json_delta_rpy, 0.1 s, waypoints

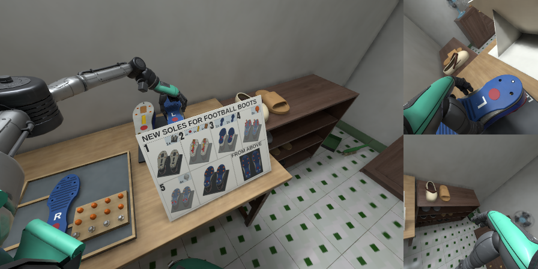R 481 -335 551, 0 0 -100, 100 0 0, 96, tips 15 -12 123, 21 106 124, 4 106 125, -13 107 122, -28 104 102. L 615 355 145, 0 0 -100, -59 81 0, 68, tips 15 -5 125, 24 -88 125, 6 -88 125, -10 -40 66, -21 -39 59. Base. Head 20 39. Camera 128 29 554, 66 27 -71, 34 -94 -4

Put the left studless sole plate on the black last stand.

{"right": {"position": {"x": -0.5, "y": -0.3, "z": 0.7}, "rotation": {"roll": 0.0, "pitch": -0.2, "yaw": -0.1}}, "left": {"position": {"x": 4.0, "y": -5.1, "z": 0.2}, "rotation": {"roll": 0.2, "pitch": 0.0, "yaw": 0.1}, "thumb": {"thumb_x": 0.0, "thumb_y": 0.5, "thumb_z": 0.0}, "index": {"index_x": 0.0, "index_y": 0.2, "index_z": 0.0}, "middle": {"middle_x": 0.0, "middle_y": -0.1, "middle_z": -0.1}, "ring": {"ring_x": 0.0, "ring_y": -0.1, "ring_z": 0.1}, "little": {"little_x": 0.3, "little_y": 0.0, "little_z": 0.0}}, "head": {"pan": -0.3, "tilt": -0.3}}
